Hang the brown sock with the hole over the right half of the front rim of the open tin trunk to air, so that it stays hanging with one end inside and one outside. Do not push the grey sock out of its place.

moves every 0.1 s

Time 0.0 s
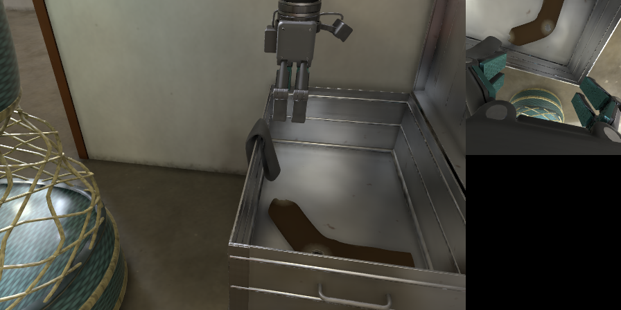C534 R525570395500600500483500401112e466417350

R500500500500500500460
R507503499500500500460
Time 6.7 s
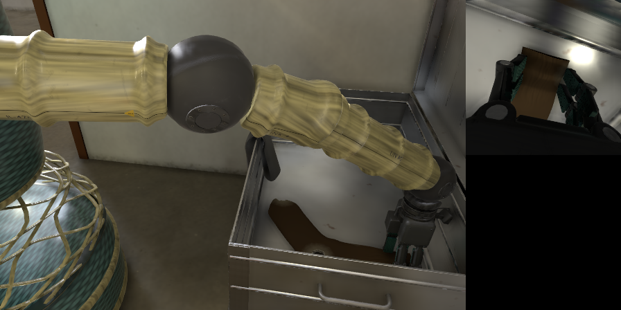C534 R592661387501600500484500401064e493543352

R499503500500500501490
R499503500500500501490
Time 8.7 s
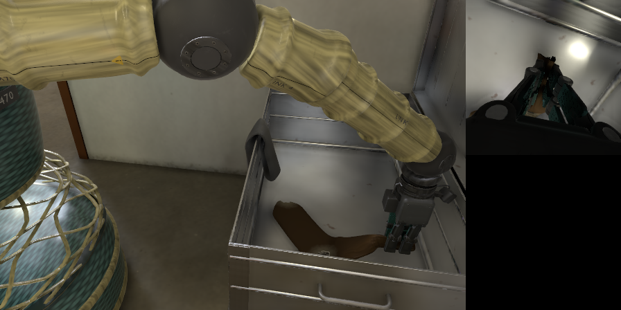C534 R586645387501600500483500401010e494524348

R479450502501500504500
R476451502501500506500
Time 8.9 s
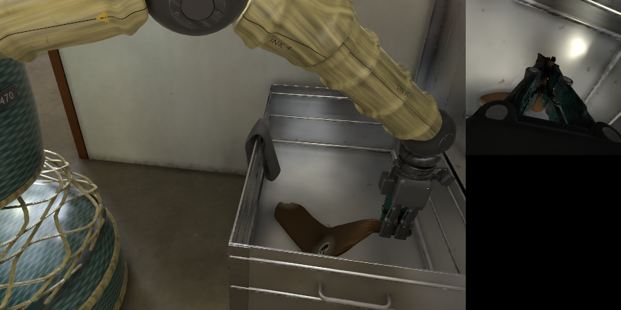C534 R582634387498600500484500401010e492512346

R473452502502500508500
R470453503502500509500
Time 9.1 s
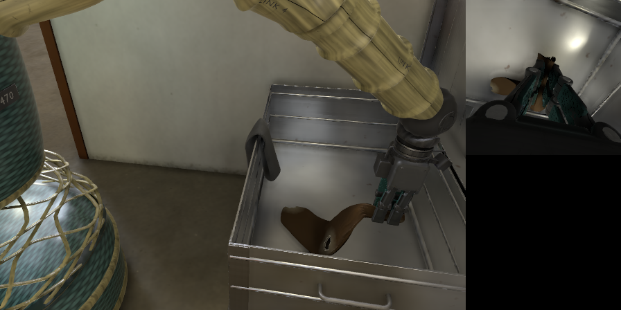C534 R576624387493600502483500401010e490502344

R470453503501500509500e489463486
R470454502501500508500e488464486
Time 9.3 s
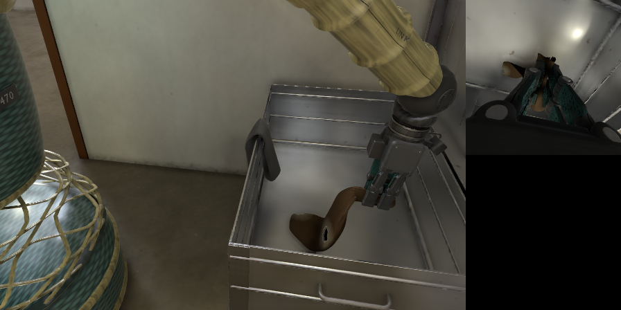C534 R569614388487599502483500401010e488493342

R469454502502500508500
R469454503502500508500
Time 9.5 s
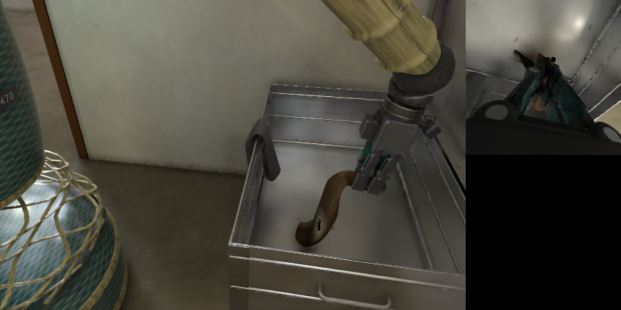C534 R562605388482598503483500401010e484484339

R469454502502500509500
R470454503502500509500
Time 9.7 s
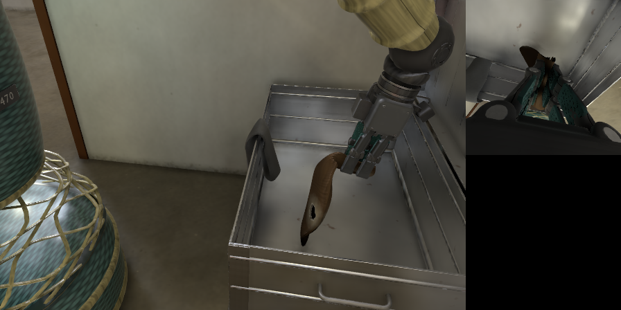C534 R556595389477597504483500401010e481477337

R469454503502501509500
R469454503501500508500e484472487
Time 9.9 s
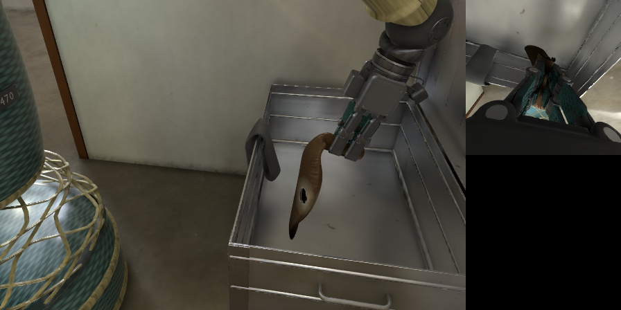C534 R549585389471596505482500402010e477470334

R469453503501500508500
R470453502502500508500
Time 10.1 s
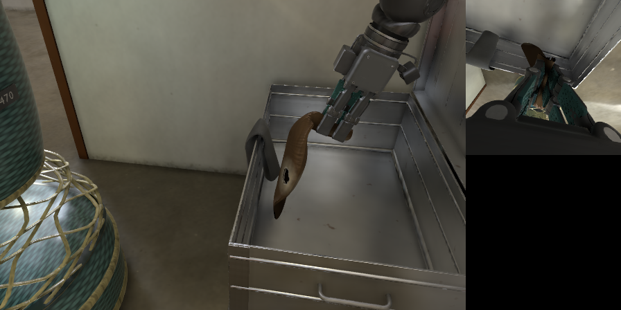C534 R542575390467594506482500402010e473463332

R469454503502500509500
R468455502502500509500
